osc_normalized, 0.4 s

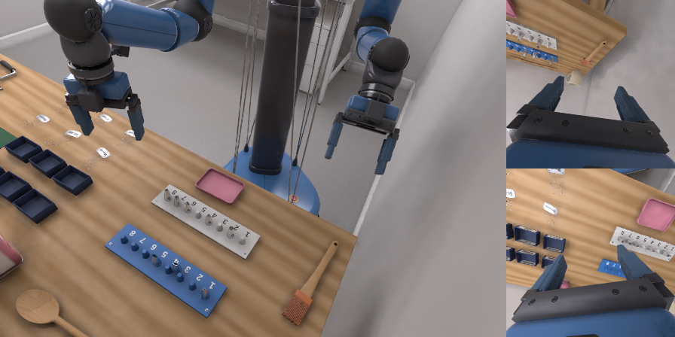R 507 -389 179, 0 0 -100, 0 100 0, 94. L 535 107 185, 72 -22 -65, 26 97 -4, 94. Base. Camera 958 -118 593, -68 3 -74, -5 99 9

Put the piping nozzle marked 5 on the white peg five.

[0.000, 0.000, 0.000, 0.000, 0.000, 0.000, -1.00, 0.000, 0.000, 0.000, 0.000, 0.000, 0.000, -1.00, 0.349, -0.185, 0.001]
